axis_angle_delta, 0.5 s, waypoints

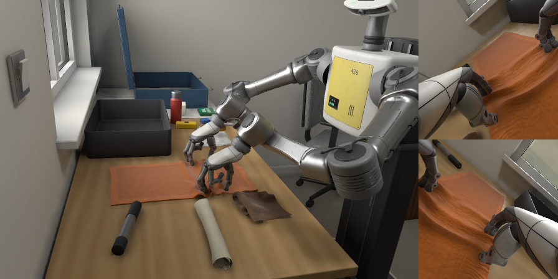R 611 -101 18, 1 0 -100, 100 1 1, 47, tips 13 19 134, 26 82 135, 7 81 135, -11 44 71. L 608 102 18, 2 0 -100, -100 -1 -2, 50, tips 13 -16 134, 26 -83 136, 7 -83 135, -11 -44 71. Base. Camera 885 1021 551, -24 -90 -36, -97 24 5

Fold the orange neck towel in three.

right position: 0.4 -0.1 -0.4; rotation: -0.24 0.97 -0.07 0.3; gripper: 1.0; thumb: 0.3 2.9 -0.7; index: -0.1 -1.4 -0.2; middle: 0.0 -1.3 -0.3; ring: 0.0 0.0 -0.3
left position: 0.4 0.1 -0.5; rotation: 0.11 0.97 -0.21 0.2; gripper: 0.0; thumb: 0.4 -3.4 -0.8; index: -0.2 1.8 -0.3; middle: 0.0 1.7 -0.3; ring: 0.0 0.0 -0.6
base: 0.0 0.0 0.0
